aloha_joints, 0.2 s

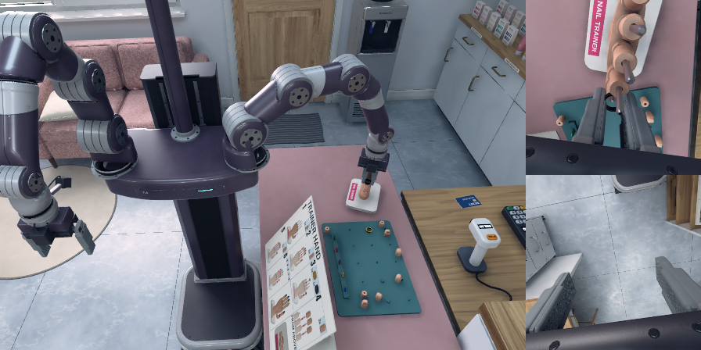R joints 9 1 18 122 0 39 -9, 341 -230 409, 0 0 -100, 0 100 0, 94. L joints 106 55 23 76 0 27 -128, -64 615 164, 0 -1 -100, 37 93 -1, 21. Torso joints 900. Base. Camera 834 220 1105, -71 1 -70, 4 100 -3
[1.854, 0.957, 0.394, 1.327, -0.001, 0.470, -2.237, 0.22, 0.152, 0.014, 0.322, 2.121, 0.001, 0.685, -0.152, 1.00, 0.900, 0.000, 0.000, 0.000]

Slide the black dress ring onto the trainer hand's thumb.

[1.857, 0.975, 0.392, 1.314, -0.001, 0.469, -2.240, 0.00, 0.151, 0.014, 0.322, 2.122, 0.000, 0.686, -0.152, 1.00, 0.900, 0.000, 0.000, 0.000]
